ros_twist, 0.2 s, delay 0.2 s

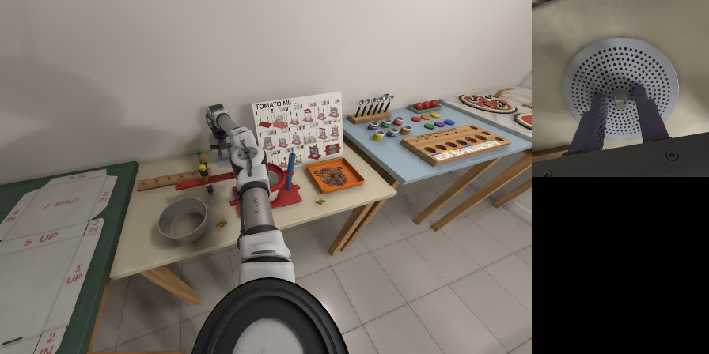R 916 234 17, 0 1 -100, 28 -96 -1, 30. Camera 251 4 567, 70 4 -71, 5 -100 0

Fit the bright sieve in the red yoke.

twist: {linear: {x: 0.000, y: 0.002, z: 0.000}, angular: {x: 0.00, y: 0.00, z: 0.03}}
gripper: {position: 0.003}
